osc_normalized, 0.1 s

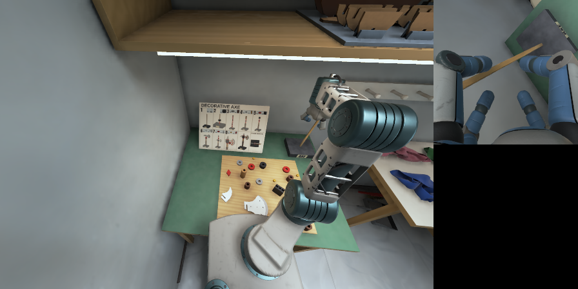R 590 -352 297, 38 -47 -79, 19 88 -43, 60, tips 0 -39 158, 40 0 158, 0 40 158, -40 0 158. Base. Camera 17 163 771, 64 0 -77, 0 -100 0

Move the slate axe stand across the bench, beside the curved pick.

[0.000, 0.000, 0.000, 0.000, 0.000, 0.000, 0.25, 0.000, 0.000, 0.000, 0.000, 0.000, 0.000, 0.000, 0.000, 0.000, 0.000, 0.000, 0.000, 0.000, 0.000, 0.000]
